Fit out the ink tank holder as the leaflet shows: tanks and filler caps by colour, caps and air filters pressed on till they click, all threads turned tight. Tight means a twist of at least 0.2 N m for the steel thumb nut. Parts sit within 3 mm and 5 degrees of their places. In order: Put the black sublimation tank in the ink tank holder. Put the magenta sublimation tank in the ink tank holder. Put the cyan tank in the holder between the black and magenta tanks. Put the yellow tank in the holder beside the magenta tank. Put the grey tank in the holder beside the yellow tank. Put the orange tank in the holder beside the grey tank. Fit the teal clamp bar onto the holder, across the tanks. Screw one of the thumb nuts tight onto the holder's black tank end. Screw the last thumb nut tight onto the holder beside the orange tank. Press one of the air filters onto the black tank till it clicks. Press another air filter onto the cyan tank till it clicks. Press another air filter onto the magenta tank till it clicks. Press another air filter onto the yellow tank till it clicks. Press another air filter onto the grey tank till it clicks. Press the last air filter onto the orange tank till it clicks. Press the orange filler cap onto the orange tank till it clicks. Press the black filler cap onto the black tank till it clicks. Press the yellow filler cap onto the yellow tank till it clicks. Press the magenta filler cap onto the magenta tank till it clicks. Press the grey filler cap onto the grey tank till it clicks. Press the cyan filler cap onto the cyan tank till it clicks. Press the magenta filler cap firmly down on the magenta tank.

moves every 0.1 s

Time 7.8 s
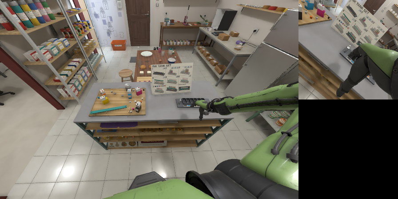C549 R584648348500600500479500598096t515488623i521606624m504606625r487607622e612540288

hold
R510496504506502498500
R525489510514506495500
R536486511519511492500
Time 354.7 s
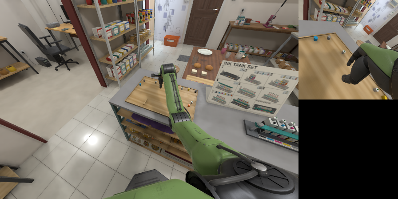C549 R523626397500600500499500600018t515523624i515570626m506544574r490540566e538608304

B562500500
B556500500
B546500500
B536500500
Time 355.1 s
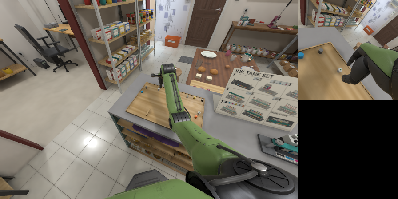C549 R523626397500600500499500600018t515523624i515570626m506544574r490540566e538608307

B524500500
B512500500
hold
hold
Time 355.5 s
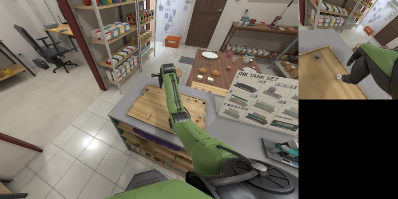C549 R523626397500600500499500600018t515523624i515570626m506544574r490540566e537608307

hold
hold
hold
hold
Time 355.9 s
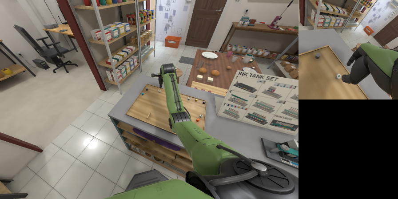C549 R523626397500600500499500600018t515523624i515570626m506544574r490540566e538608307

hold
R500512497
R500522496
R501519497
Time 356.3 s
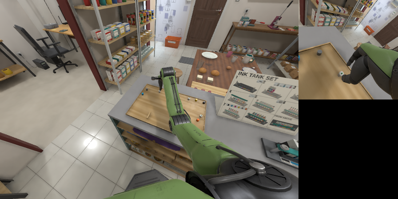C549 R523631396500600500499500600018t515523624i515570626m506544574r490540566e538610305

hold
hold
hold
R499508499t500503500i500497500
R499516499t500506499i500494499m500500497r500500498
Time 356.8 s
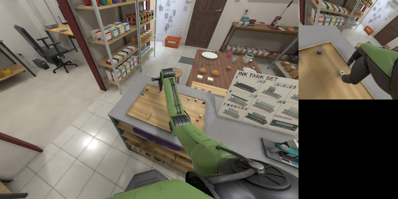C549 R523632396500600500499500600018t515523624i515570626m506544574r490540566e538611305

R499519499500499500500t500507500i500493500m499500500r500500501
R499515500t500506500i500493500m500500501r500500501
R499509500t500503499i500496499m500500501r500500499
Rt500501500i500497500m500500501r500500499
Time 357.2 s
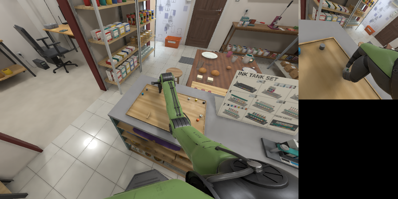C549 R523639395500600500498500600007t515531624i515562625m506543574r490540566e538613303

Rt500502500i500496500r500500501
R500500500i500497501r500500501
Rt500503500i500498500
R500498500i500497499m500500499
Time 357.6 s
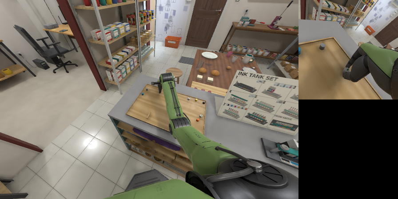C549 R522639396500600500498500600005t515532624i515560626m506543575r490540566e538613303

R500486500t500505499i501493498m500500497r500500497
R500474500
R500479500t500507498i501493498m500500497r500500497
Rm500500497r500500497
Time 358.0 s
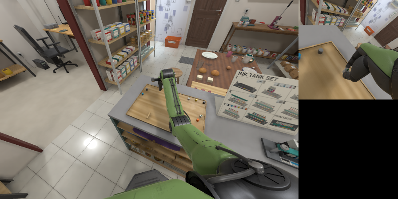C549 R522632396500600501498499600004t515532624i516558626m506544572r490540563e538611305

Rt501507498m500500497
R500500500m500500497r500500497
R503497499499501500500
R516485496498503498500m500500497r500501498
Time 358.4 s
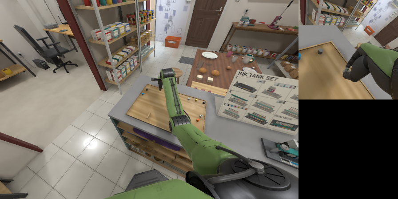C549 R523632395500600500498500600004t515532624i516558626m506544568r490540560e538611305

R532472492497504495500
R545465489497506493500
R552464487497508493500
R555466486497509493500
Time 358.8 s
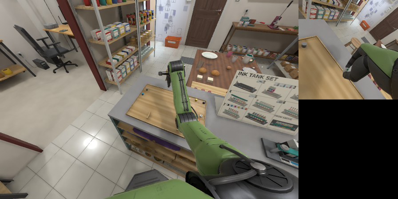C549 R537620392507600496505503600004t515532624i516558626m506544566r490541559e547608308

R556468485498510492500
R557469484499511493500
R558469483501513493500
R557470482502514493500
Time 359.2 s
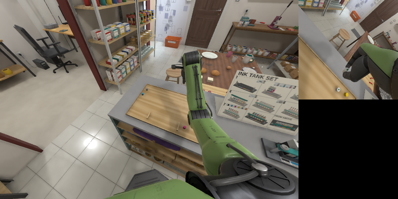C549 R564605384517598493524503597004t515532624i516558626m506544566r490541559e562603309

R558471482503515493500
R557472481505516494500
R556472481506517494500
R550476482506515494500
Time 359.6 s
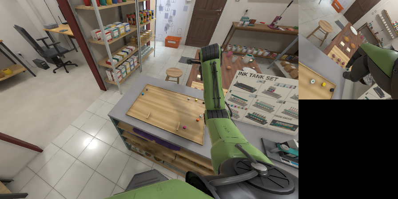C549 R588593377524597495545493589004t515532624i516558626m506544566r490541559e578597305

R540481485505512495500
R523489491
R508496497501502498500
R501500499500500499500
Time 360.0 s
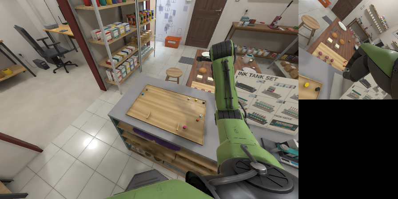C549 R599587373529596497554487583004t515532624i516558626m506544566r490541559e585594303

hold
B500500499
B500500492
B500500479
